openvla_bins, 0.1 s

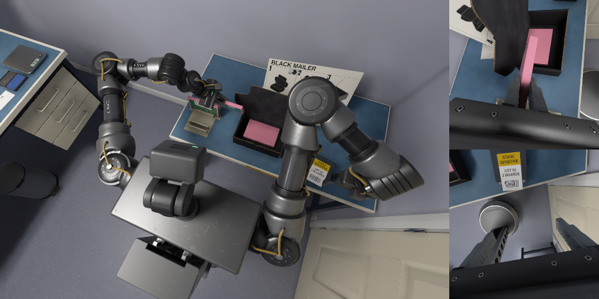R 401 135 705, 2 35 94, 92 35 -15, 110. L 2 -209 924, 65 21 73, -34 94 4, 16. Base. Camera 1023, -2 -35 -94

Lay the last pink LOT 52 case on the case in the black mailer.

128 128 128 128 128 128 255 144 136 128 136 131 126 25 128 128 128
